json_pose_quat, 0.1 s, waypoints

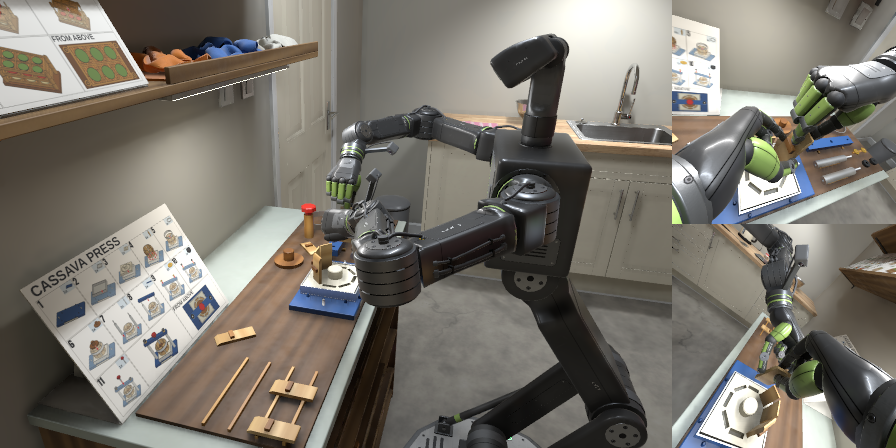R 435 -10 238, 1 29 -96, 0 96 29, 0, tips 16 37 124, 17 55 126, 6 44 69, -10 40 61, -21 40 55. L 436 8 207, 0 -82 -58, -100 0 -1, 19, tips 15 -24 124, 15 -70 125, 6 -45 63, -10 -43 56, -22 -42 51. Base. Camera 161 1078 699, 25 -88 -40, -96 -27 0
{"right": {"position": [0.435, -0.010, 0.238], "rotation": [0.004, -0.001, 0.990, 0.144], "gripper": 0.000, "thumb": [0.016, 0.037, 0.124], "index": [0.017, 0.055, 0.126], "middle": [0.006, 0.044, 0.069], "ring": [-0.010, 0.040, 0.061], "little": [-0.021, 0.040, 0.055]}, "left": {"position": [0.436, 0.008, 0.207], "rotation": [0.324, 0.626, -0.630, 0.326], "gripper": 0.019, "thumb": [0.015, -0.024, 0.124], "index": [0.015, -0.070, 0.125], "middle": [0.006, -0.045, 0.063], "ring": [-0.010, -0.043, 0.056], "little": [-0.022, -0.042, 0.051]}, "base": [0.000, 0.000, 0.000]}

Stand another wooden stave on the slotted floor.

{"right": {"thumb": [0.016, 0.047, 0.120], "index": [0.019, 0.045, 0.122], "middle": [0.006, 0.044, 0.067], "ring": [-0.010, 0.040, 0.059], "little": [-0.021, 0.040, 0.054]}, "left": {"position": [0.435, 0.009, 0.208], "rotation": [0.326, 0.621, -0.632, 0.328], "gripper": 0.024, "thumb": [0.015, -0.020, 0.124], "index": [0.015, -0.075, 0.125], "little": [-0.021, -0.042, 0.051]}, "base": [0.000, 0.001, -0.001]}
